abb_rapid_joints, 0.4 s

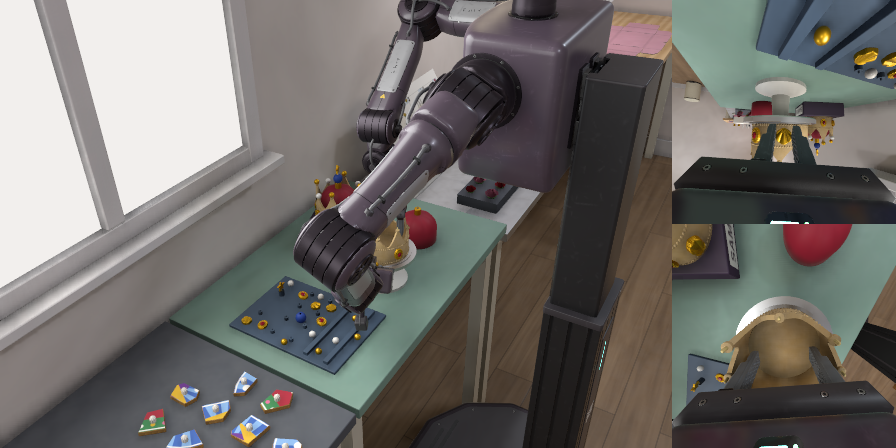R joints 93 2 -128 101 -52 -4 74, 352 7 120, 0 0 -100, -93 -38 0, 70. L joints 28 68 -96 109 11 15 31, 318 108 105, 35 -82 -45, 93 36 6, 22. Torso joints 858. Base. Camera -296 1084 966, 49 -68 -54, -83 -56 -5
T_ROB_R: MoveAbsJ [92.9,1.7,-128.1,100.6,-52.0,-4.0,74.5], vmax, fine, tool0;
T_ROB_R: g_MoveTo 70.2;
T_ROB_L: MoveAbsJ [28.0,68.1,-96.1,108.8,10.9,15.2,30.7], vmax, fine, tool0;
T_ROB_L: g_MoveTo 22.2;
Set_torso [858.0];
Set_base [0.0,0.0,0.0];

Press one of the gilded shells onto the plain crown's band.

T_ROB_R: MoveAbsJ [92.8,1.6,-128.1,100.6,-52.0,-3.9,74.6], vmax, fine, tool0;
T_ROB_L: MoveAbsJ [26.6,65.1,-95.4,107.1,12.4,16.8,33.2], vmax, fine, tool0;
T_ROB_L: g_MoveTo 20.0;
